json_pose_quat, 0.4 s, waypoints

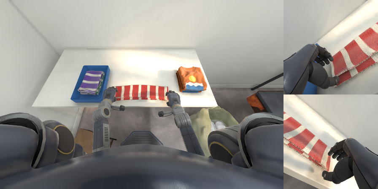R 392 -190 39, 41 1 -91, 91 0 41, 45, tips 15 17 124, 21 77 126, 4 76 125, -12 76 122, -28 79 109. L 424 194 41, 40 0 -92, -92 0 -40, 44, tips 15 -17 125, 21 -77 125, 4 -76 126, -12 -77 122, -28 -79 109. Base. Head 0 62. Camera 95 0 666, 47 0 -88, 0 -100 0
{"right": {"position": [0.392, -0.190, 0.039], "rotation": [0.144, 0.692, 0.691, 0.149], "gripper": 0.045, "thumb": [0.015, 0.017, 0.124], "index": [0.021, 0.077, 0.126], "middle": [0.004, 0.076, 0.125], "ring": [-0.012, 0.076, 0.122], "little": [-0.028, 0.079, 0.109]}, "left": {"position": [0.424, 0.194, 0.041], "rotation": [0.146, -0.693, 0.691, -0.146], "gripper": 0.044, "thumb": [0.015, -0.017, 0.125], "index": [0.021, -0.077, 0.125], "middle": [0.004, -0.076, 0.126], "ring": [-0.012, -0.077, 0.122], "little": [-0.028, -0.079, 0.109]}, "base": [0.000, 0.000, 0.000], "head": [-0.001, 1.081]}

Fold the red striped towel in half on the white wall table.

{"right": {"position": [0.386, -0.190, 0.042], "rotation": [0.144, 0.692, 0.692, 0.148], "thumb": [0.015, 0.017, 0.125], "ring": [-0.012, 0.077, 0.122], "little": [-0.028, 0.078, 0.109]}, "left": {"position": [0.421, 0.195, 0.046], "thumb": [0.015, -0.017, 0.124], "ring": [-0.013, -0.077, 0.122], "little": [-0.027, -0.078, 0.110]}}
